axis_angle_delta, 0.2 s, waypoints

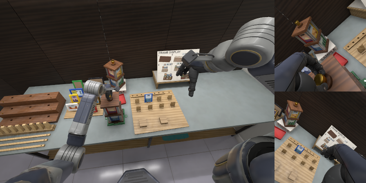R 400 -241 568, 0 0 -100, 100 0 0, 96, tips 15 -12 123, 21 106 124, 4 106 125, -13 107 122, -28 104 102. L 587 122 299, 0 0 -100, -99 10 0, 20, tips 16 -32 123, 24 -64 125, 5 -69 125, -10 -43 56, -22 -42 51. Base. Head -7 48. Camera 111 -12 869, 66 -8 -75, -12 -99 0

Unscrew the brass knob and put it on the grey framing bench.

right position: 0.1 0.1 0.0; rotation: -0.71 -0.69 -0.12 0.1
left position: 0.1 0.3 -0.1; rotation: 0.00 0.00 1.00 27.5; gripper: 0.5; thumb: 0.2 -3.0 -1.3; index: -0.2 1.5 -0.5; middle: 0.0 1.7 -0.7; ring: 0.0 0.0 0.0; little: 0.1 0.1 0.0
base: 0.0 0.0 0.0
